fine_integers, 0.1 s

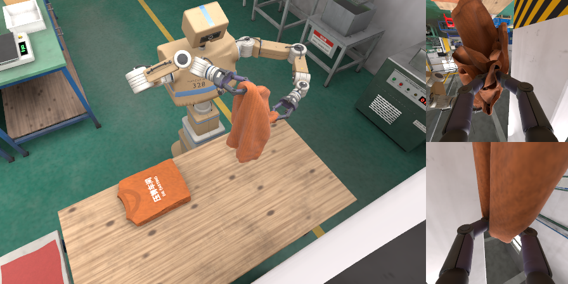R 529 -51 1498, 90 44 5, -44 90 0, 3, tips 0 -6 145, 0 14 148. L 533 142 1236, 38 -92 -4, 92 38 -1, 0, tips 0 4 147, 0 -12 148. Base. Camera 1070 -492 2178, -49 26 -83, 46 89 1
52851,-5080,149824,-3501,14925,3645,302,0,-584,14520,0,1378,14800,53316,14243,123560,9315,14056,-9091,0,0,395,14718,0,-1154,14770,0,0,0

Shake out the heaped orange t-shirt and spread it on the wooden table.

52850,-7079,149378,-3293,15140,3463,0,0,2610,12299,0,-3592,10964,53206,16585,128084,8956,14375,-8541,0,0,-3165,12051,0,3654,10903,9,5,2
